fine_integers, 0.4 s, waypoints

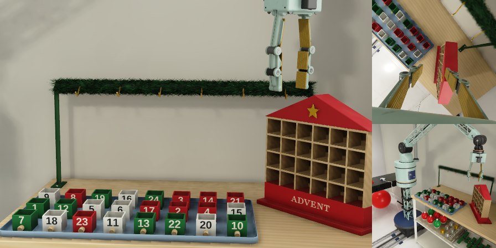R 991 58 343, -1 3 -100, 78 63 1, 80. Base. Camera 796 -1362 448, -4 99 -15, 100 4 1
99054,5753,34337,-13389,-28181,-377,8013,0,0,0

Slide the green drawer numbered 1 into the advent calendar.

85012,3238,29318,-14937,-25530,-1630,8013,-8,-15,2
